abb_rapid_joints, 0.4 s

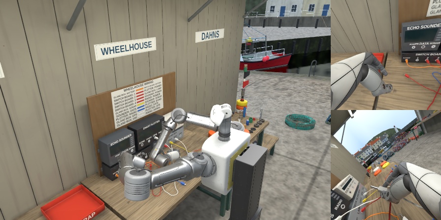R joints 107 5 -124 85 -82 112 67, 526 -105 194, 72 -61 -32, -65 -76 -1, 2, tips 16 37 134, 19 61 135, 7 49 68, -11 47 61. L joints 104 109 -111 131 -116 41 -90, 490 357 252, 18 -38 -91, -90 -43 1, 16, tips 15 -28 134, 16 -74 136, 6 -47 80, -11 -43 71. Torso joints 784. Base. Camera -458 1072 1168, 61 -69 -38, -75 -66 -3
T_ROB_R: MoveAbsJ [107.4,5.0,-123.9,85.1,-82.4,112.0,66.8], vmax, fine, tool0;
T_ROB_R: g_MoveTo 2.2;
T_ROB_R: Set_thumb [16.3,36.7,133.8];
T_ROB_R: Set_index [18.6,61.4,134.7];
T_ROB_R: Set_middle [6.9,48.7,67.9];
T_ROB_R: Set_ring [-11.1,46.6,60.7];
T_ROB_L: MoveAbsJ [103.8,109.2,-111.3,130.6,-116.0,40.8,-89.7], vmax, fine, tool0;
T_ROB_L: g_MoveTo 16.1;
T_ROB_L: Set_thumb [14.9,-28.1,134.2];
T_ROB_L: Set_index [16.2,-74.0,135.6];
T_ROB_L: Set_middle [6.3,-46.9,79.7];
T_ROB_L: Set_ring [-10.7,-43.1,71.2];
Set_torso [784.4];
Set_base [0.0,0.0,0.0];

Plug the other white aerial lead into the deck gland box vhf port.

T_ROB_R: MoveAbsJ [125.8,9.1,-126.7,104.9,-88.9,108.4,68.5], vmax, fine, tool0;
T_ROB_R: g_MoveTo 0.0;
T_ROB_R: Set_thumb [20.2,73.0,116.1];
T_ROB_R: Set_index [23.8,28.0,116.5];
T_ROB_R: Set_middle [6.9,48.7,68.6];
T_ROB_R: Set_ring [-11.1,46.3,61.3];
T_ROB_L: MoveAbsJ [103.9,109.2,-111.2,130.6,-115.9,40.9,-89.7], vmax, fine, tool0;
T_ROB_L: g_MoveTo 15.8;
T_ROB_L: Set_thumb [14.6,-28.4,134.2];
T_ROB_L: Set_index [15.8,-74.1,135.2];
T_ROB_L: Set_middle [6.2,-47.2,79.9];
T_ROB_L: Set_ring [-10.7,-43.2,70.9];
Set_base [0.0,0.1,0.0];
